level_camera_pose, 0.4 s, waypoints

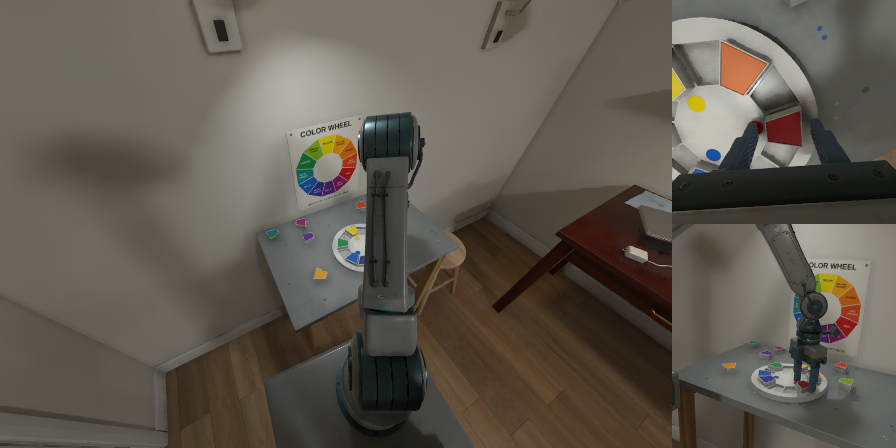R 181 713 581, -1 100 0, 100 1 -3, 60. Base. Camera 750, 0 72 69, 100 0 0
R545678395499600500600501497060 B500500500

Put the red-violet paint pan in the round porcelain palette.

R535671399500600500600500498060
